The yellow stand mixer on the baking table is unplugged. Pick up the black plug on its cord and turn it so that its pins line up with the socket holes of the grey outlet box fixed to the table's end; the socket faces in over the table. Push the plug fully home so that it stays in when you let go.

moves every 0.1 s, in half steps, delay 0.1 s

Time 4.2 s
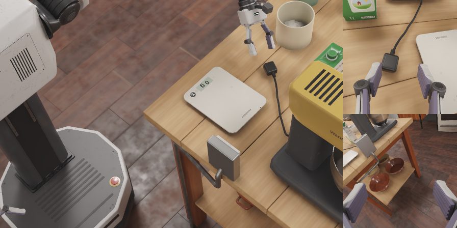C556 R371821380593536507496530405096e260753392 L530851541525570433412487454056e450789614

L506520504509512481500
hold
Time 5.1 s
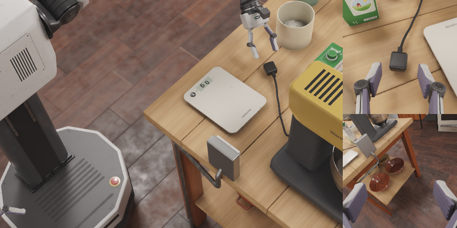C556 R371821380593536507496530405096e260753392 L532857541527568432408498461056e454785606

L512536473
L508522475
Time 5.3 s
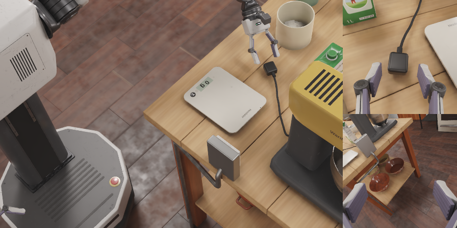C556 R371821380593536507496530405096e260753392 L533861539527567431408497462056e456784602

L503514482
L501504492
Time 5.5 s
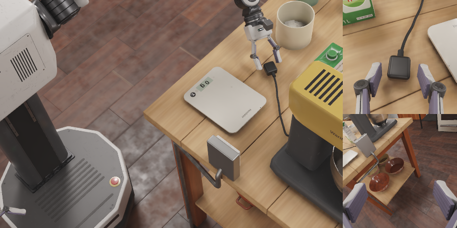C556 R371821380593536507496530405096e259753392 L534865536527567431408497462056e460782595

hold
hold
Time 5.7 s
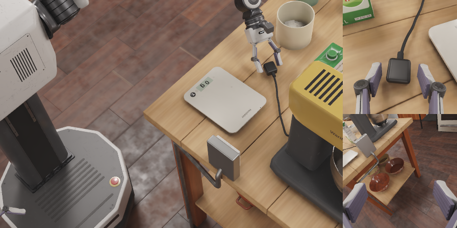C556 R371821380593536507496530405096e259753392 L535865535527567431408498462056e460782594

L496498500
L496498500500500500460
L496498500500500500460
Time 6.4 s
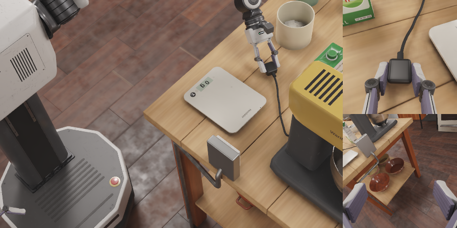C556 R371821380593536507496530405096e259753392 L535865535528567431408498462035e460782594

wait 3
L496496502
L494494502
L494492500
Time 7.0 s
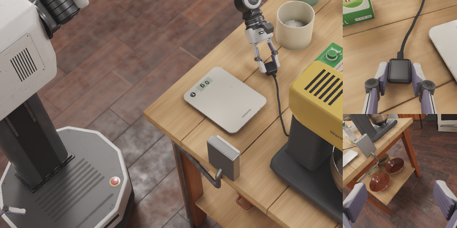C556 R371821380593536507496530405096e259753392 L535865535528567431408498462035e460782594

hold
hold
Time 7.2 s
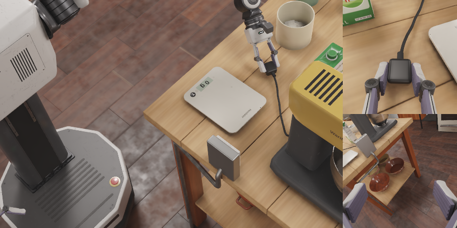C556 R371821380593536507496530405096e259753392 L534865535528567431408498461035e460782595

hold
L494478494501494510500
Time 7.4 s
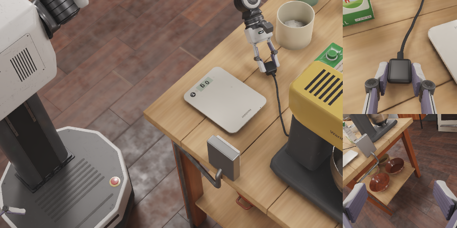C556 R371821380593536507496530405096e259753392 L534865535528567431408498462035e460782595

L489462485499488518500
L484454475500484526500
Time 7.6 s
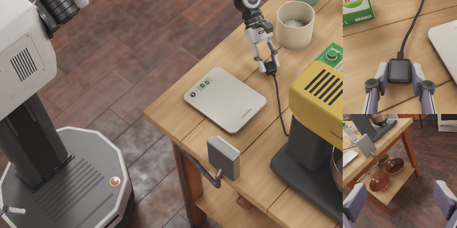C556 R371821380593536507496530405096e259753392 L534864534527567431408496460035e459782595

L480460467500482530500
L477464461500480534500
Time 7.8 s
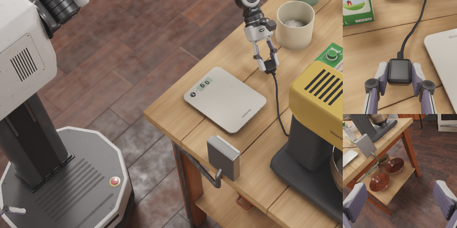C556 R371821380593536507496530405096e259753392 L533860532525569432411489455035e459779595

L477470457500478534500
L475476458500478534500
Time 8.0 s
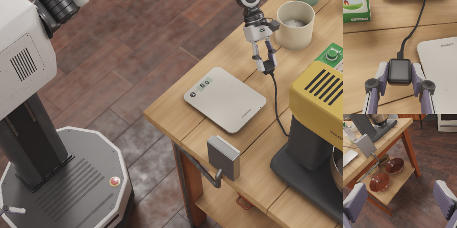C556 R371821380593536507496530405096e260753392 L531856528521573435418477447035e459774591

L475480456500478536500
L475482456500478536500
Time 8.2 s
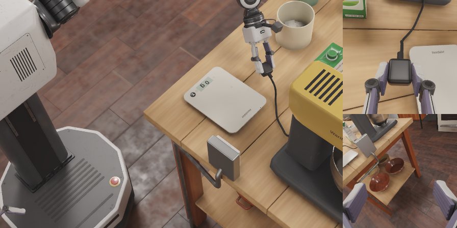C556 R371821380593536507496530405096e260753392 L529853524518575437426468441035e459771587

L475486456500478536500
L475488456500478536500
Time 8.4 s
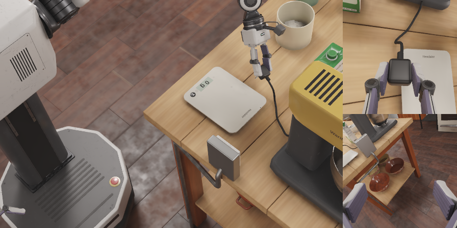C556 R371821380593536507496530405096e259753392 L527852520513577438435460435035e460768583

L477488455502478536500
L479490453502476536500
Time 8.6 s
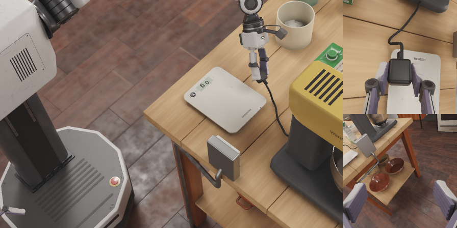C556 R371821380593536507496530405096e259753392 L525851515508579439446452431035e461766578

L479492453504476534500
L479492455504476534500
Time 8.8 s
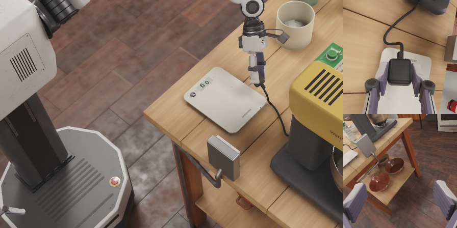C556 R371821380593536507496530405096e259753392 L523850512505580441455449427035e461765575

L479492455504476532500
L481494455506474532500
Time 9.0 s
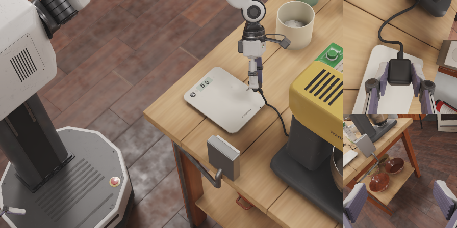C556 R371821380593536507496530405096e259753392 L521849506499582443471445422035e461763566

L483494453506474532500
L483496453508474532500
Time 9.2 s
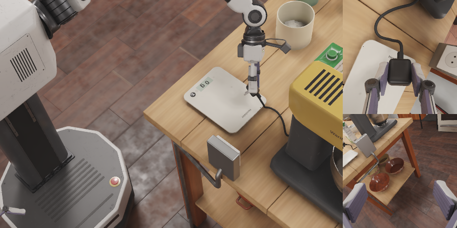C556 R371821380593536507496530405096e259753392 L520849503496583444480445419035e462763564

L483496453508476530500
L485498453510474529500
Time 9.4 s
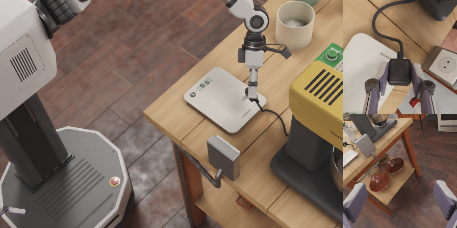C556 R371821380593536507496530405096e259753392 L518848498492584446494446416035e462762557

L485498453510474531500
L487500453510474529500
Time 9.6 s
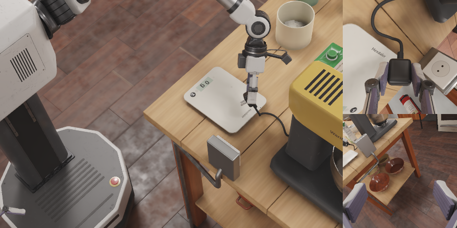C556 R371821380593536507496530405096e259753392 L517848492487585449511450414035e462764548

L487502453510474529500
L489504453512474529500
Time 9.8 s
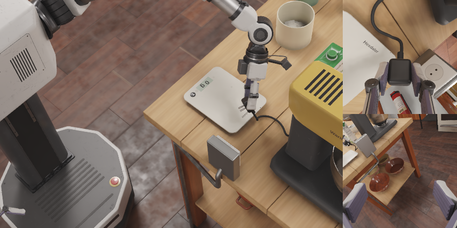C556 R371821380593536507496530405096e259753392 L516848488483585451520454414035e462764545

L489504453512474529500
L489504451512474527500
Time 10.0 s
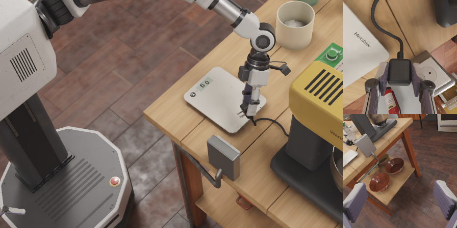C556 R371821380593536507496530405096e259753392 L515849482478586453536463414035e462769536

L487504453514474527500
L487504455514476527500
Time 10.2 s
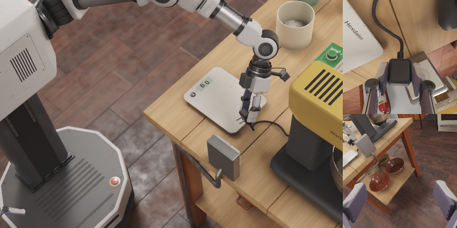C556 R371821380593536507496530405096e259753392 L514850478475585455544468416035e462770533

L489504457512476527500
L487506461510478525500
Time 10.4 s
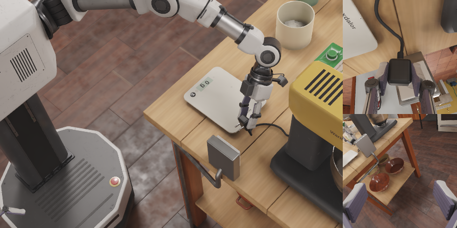C556 R371821380593536507496530405096e259753392 L513850472469585457556480420035e462778526

L488506467510480521500
L486506475509484517500
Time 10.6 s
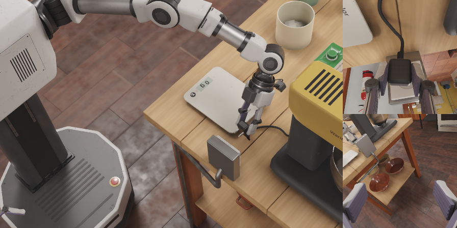C556 R371821380593536507496530405096e259753392 L512851469466584458562486423035e462780524

L487504481507486516500
L487504485507490512500
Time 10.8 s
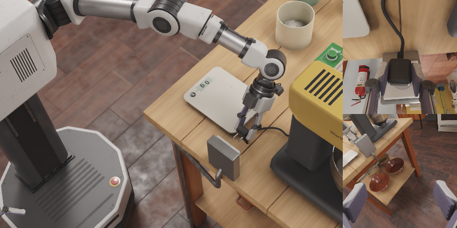C556 R371821380593536507496530405096e259753392 L511851466463583459567493426035e462784521

L487504491505492510500
hold
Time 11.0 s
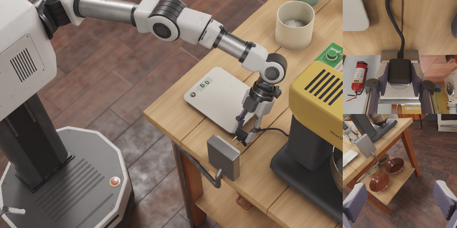C556 R371821380593536507496530405096e259753392 L510852464461583460570498429035e462787519

L494500500500498502500
hold
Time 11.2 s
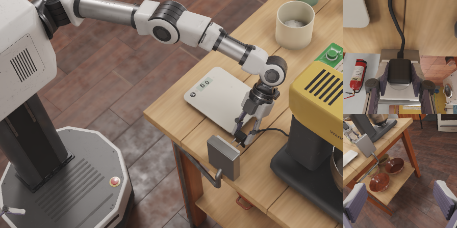C556 R371821380593536507496530405096e259753392 L509853463460583460571501430035e462789518

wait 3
L496500504
hold
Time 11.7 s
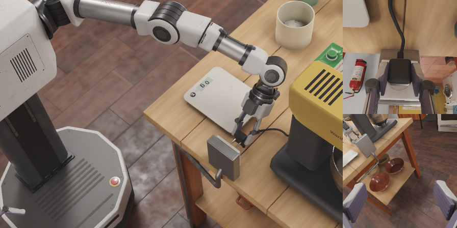C556 R371821380593536507496530405096e259753392 L509853463460583460571501430035e462789518

hold
hold
L490502501498500500500
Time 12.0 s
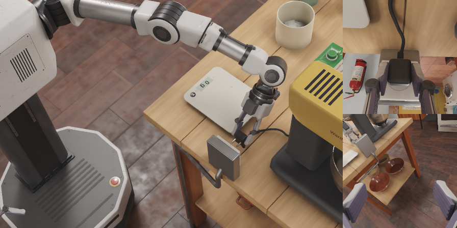C556 R371821380593536507496530405096e259753392 L509853463460583460571501430035e462789518

L486504495
L483502493
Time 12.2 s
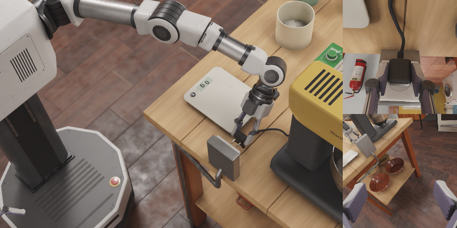C556 R371821380593536507496530405096e259753392 L509853463460582460571501430035e462788519

L485500491
L487498491
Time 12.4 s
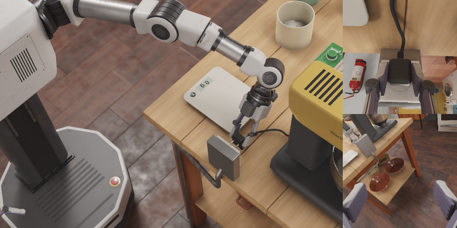C556 R371821380593536507496530405096e259753392 L508854462460582460571500430035e461786518

L487498491
L485496493
